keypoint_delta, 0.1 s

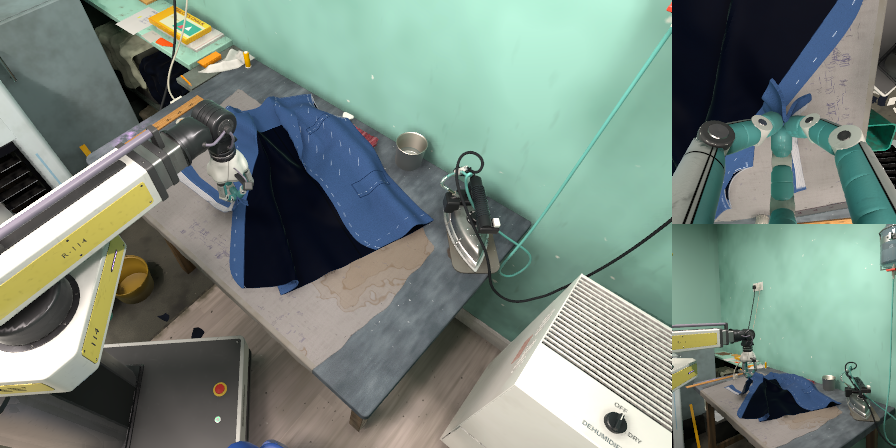R -249 874 686, 0 100 0, -98 0 -18, 0, tips 0 -10 146, 5 6 145, -5 1 142. Camera 1840, 1 83 56, 100 -1 0

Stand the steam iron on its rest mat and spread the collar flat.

R499500500506501501497501499t500507497i493493494m505500498
